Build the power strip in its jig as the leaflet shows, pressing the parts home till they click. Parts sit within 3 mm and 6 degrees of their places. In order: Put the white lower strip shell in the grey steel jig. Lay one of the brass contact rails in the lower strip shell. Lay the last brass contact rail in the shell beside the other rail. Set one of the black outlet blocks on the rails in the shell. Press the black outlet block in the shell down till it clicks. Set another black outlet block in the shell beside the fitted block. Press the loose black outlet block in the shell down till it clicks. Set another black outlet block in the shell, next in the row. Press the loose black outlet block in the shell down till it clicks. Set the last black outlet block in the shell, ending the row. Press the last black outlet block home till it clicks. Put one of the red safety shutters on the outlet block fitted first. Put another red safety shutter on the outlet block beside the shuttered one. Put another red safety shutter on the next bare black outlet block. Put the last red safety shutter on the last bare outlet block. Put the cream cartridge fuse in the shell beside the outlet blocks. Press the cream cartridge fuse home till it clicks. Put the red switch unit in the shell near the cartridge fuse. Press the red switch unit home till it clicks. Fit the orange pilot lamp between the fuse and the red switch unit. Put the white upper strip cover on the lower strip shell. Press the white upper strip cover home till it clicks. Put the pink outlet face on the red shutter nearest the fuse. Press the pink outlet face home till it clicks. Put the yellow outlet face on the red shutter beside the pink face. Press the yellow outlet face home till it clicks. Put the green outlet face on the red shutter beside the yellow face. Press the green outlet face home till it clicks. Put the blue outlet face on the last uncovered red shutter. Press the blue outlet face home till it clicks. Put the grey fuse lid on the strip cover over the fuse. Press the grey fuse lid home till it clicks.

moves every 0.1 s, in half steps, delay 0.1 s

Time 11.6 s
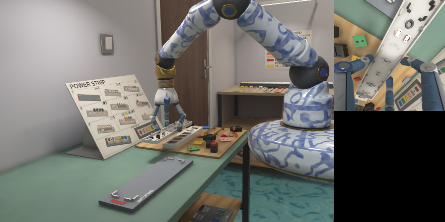C511 R499568512499600499412500547063t500452646i531519645m470518644e547468461

R504498398e535486444
R506502406498500500500e533492452
R503504418e527496460
R501510446
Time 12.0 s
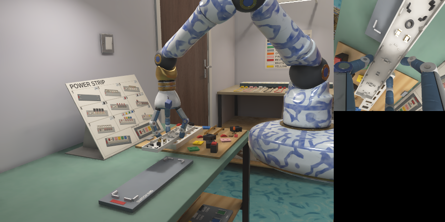C511 R500568491499600499412500547063t500452646i531519645m470518644e555465449

R502514470
R503510488
R500502496
hold
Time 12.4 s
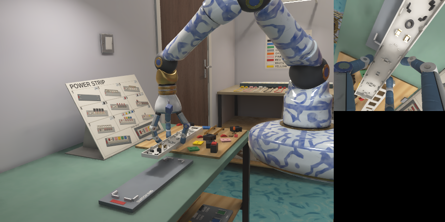C511 R501570485500600499412500547063t500452646i531519645m470518644e557466445

hold
hold
hold
R495502482
R486504461
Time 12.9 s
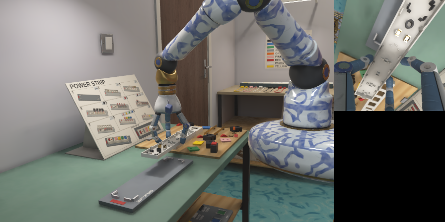C511 R500570485500600498412500547063t500452646i531519645m470518644e557466445

R476506434
R467508416e506524460
R462512400e505532456
R462514398498500502500e504532460
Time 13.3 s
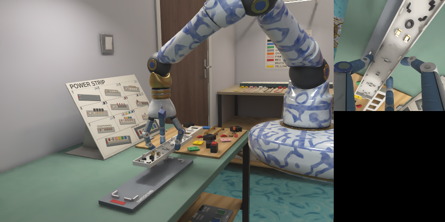C511 R495572470500600498412500547063t500452646i531519645m470518644e558469440

R464516406e502532466
R469518420
R479520445
R488520467
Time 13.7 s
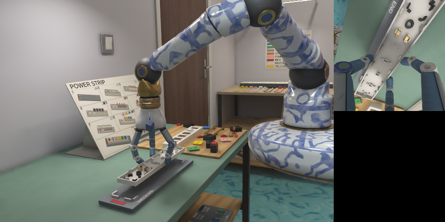C511 R488576451500600498412501547063t500452646i531519645m470518644e558476432

R495512488
hold
hold
hold
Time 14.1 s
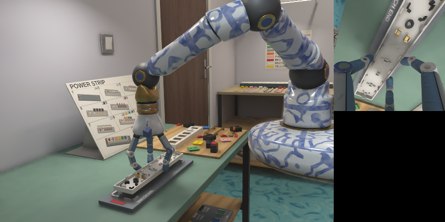C511 R487578448499600498412500547063t500452646i531519645m470518644e557479431

hold
hold
R500498502
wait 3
R498506502
R498512502500502500500
R498514500
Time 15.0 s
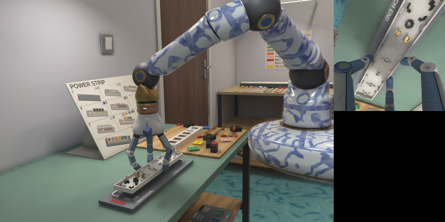C511 R486579449499600497412500547063t500452646i531519645m470518644e557479431

R500512500
R500512500
R500510500
R500508500
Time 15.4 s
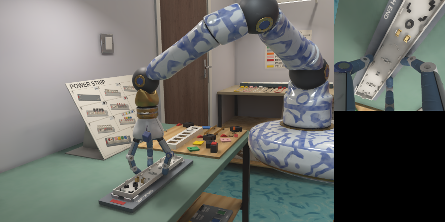C511 R486582449499600497412500548063t500452646i531518645m470518644e555480431

R500506500
hold
hold
R500502500t500511498i498495499m502495499
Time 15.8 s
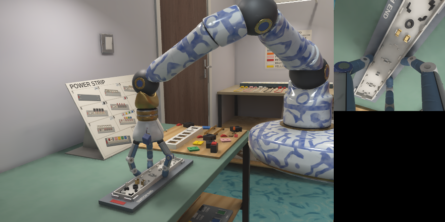C511 R486583449499600497412501547063t500452646i531518645m470518644e555481431

Rt500499500i500499500m501500500
Ri501500501m499500501
Rt500499500i502500501m498500502
R502502500t500499500i502501501m497500502
Rt500499500i502501500
Ri502500500m496501501
hold
R500496500m495501501
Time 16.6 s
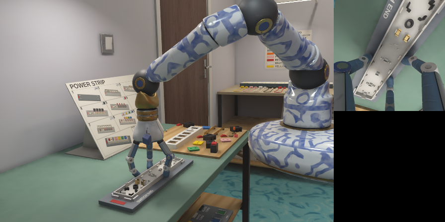C511 R486583449499600498412500547068t500449646i533520646m470519645e555481431

R500484500500500498500m495501502
R500470500502500498500m497500501
R500456500i502501500m499501500e514486495
R500454500502500500500t500502501i506503501m495503500
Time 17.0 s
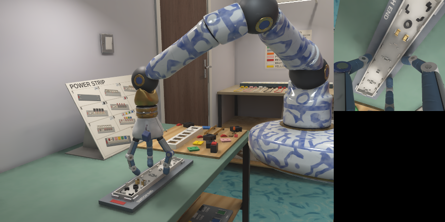C511 R486580449500600498412501547071t500449646i534520646m465520647e556480431

R500462500502500500500i507504501m494503500
R500476500t500502500i506503500m494503500
R500488502502500498500
Ri502501500m497501500
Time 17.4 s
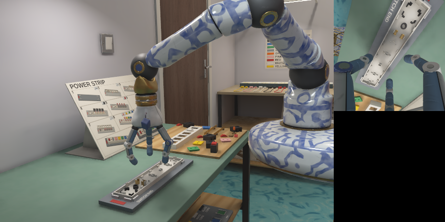C511 R486572449499600499412500547078t500450647i540523647m460523647e559477431

hold
hold
R505490510t500506499i495497497m505497497
R514482527t500511494i490494491m510494491
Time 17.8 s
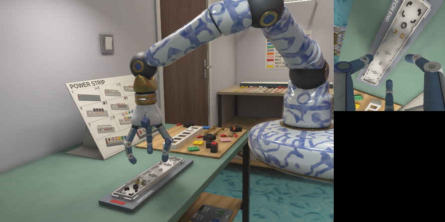C511 R486571449500600500412500547081t500451646i542524647m458524647e558477431

R529484554t500512491i490494489m510494490
R539490577t500512488i489494489m511494489e511466521
R547494591500500500500t500511492i490494494m510494494e508466527
R550496595i490494497m510495497e504468532
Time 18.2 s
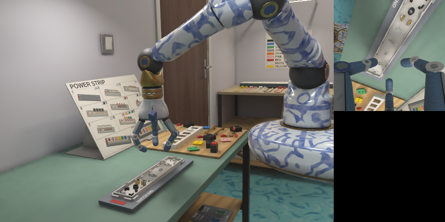C511 R492569459500600500412500547052t500465637i529517636m470517636e560471434

R550500597i492495499m508495499e500470536
R550500599t500502499e496474540
R550500597t500504499i495497499m505497499e493476542
R550498595t500506500i495497500m505498500e493480544
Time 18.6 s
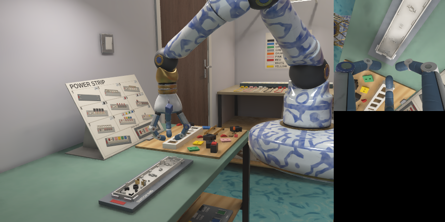C511 R502568480499600500412500547032t500473633i519511633m480511633e561464442

R548498595t500505500m504498500e491482546
R548500595t500504500e489486547
R550500597t500504500e487486551
R550500597t500504500e485490553
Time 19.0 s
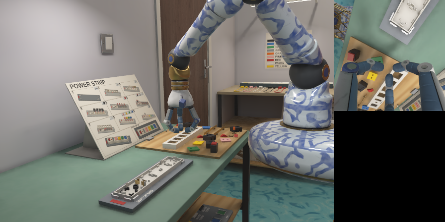C511 R513568500500600500412500547021t500479632i514508633m485509633e559460452

R548498597t500501500i498499499m502499499e485492557
R548500597t500503498i494497496m506497496e484496559
R550500597500500500500t500502500i501500500m499500500e484498561
R550498597i502501501m498501501e484502563
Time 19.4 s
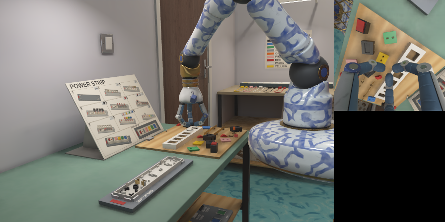C511 R523568521500600500412500547015t500482632i512507632m487507632e556458464

R550498597t500500501e486504565
R550500597e488506567
R550500597e488510569
R548502593e488512569
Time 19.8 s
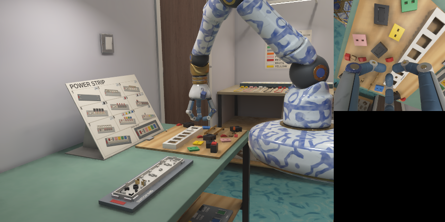C511 R534568542499600499412500547016t500484632i514508632m486508632e553458479

R545510587e488518569
R539518577e490522564
R529530556
R516536533
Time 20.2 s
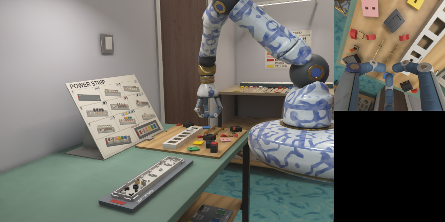C511 R543571560500600499412500547017t500484632i514508632m486508632e551462494

R507534514
R504526506
R502516500
hold
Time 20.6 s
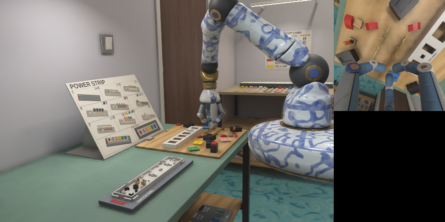C511 R546578565500600500412500547017t500484632i514508632m486508632e549466500

hold
hold
R498508500
R498516500
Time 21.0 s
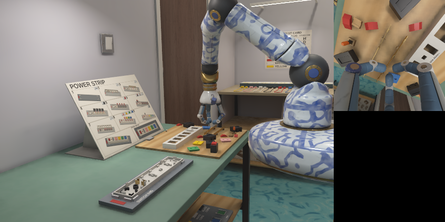C511 R546578565500600500412500547017t500484632i514508632m486508632e549466500

R498520500
R500520500
R500518500
R500514500
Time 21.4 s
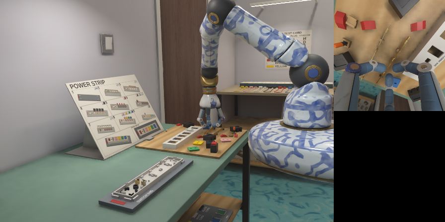C511 R545583565500600500412500547017t500484632i514508632m486508632e548468502

R500508498
hold
R500500500
Rt500503500i498499500m502499500
Rt500505500i496498500m504498500
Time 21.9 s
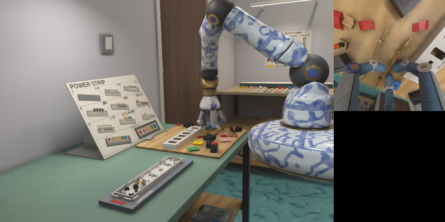C511 R545584565500600500412500547017t500484632i514508632m486508632e547469503

Rt500505500i496498500
Rt500505500i496498500m504498500
Rt500504500i496498500m504498500
Rt500504500i496497500m504498500
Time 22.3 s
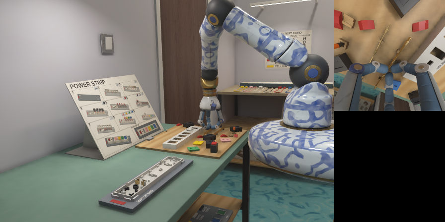C511 R545584565500600500412500547007t500489633i510506633m489506632e547469503

Rt500505500i496497500m504497500
Rt500499500i495497500m502499500
Rt500502498i497497496m503497497
Rt500503497i496497495m504497496
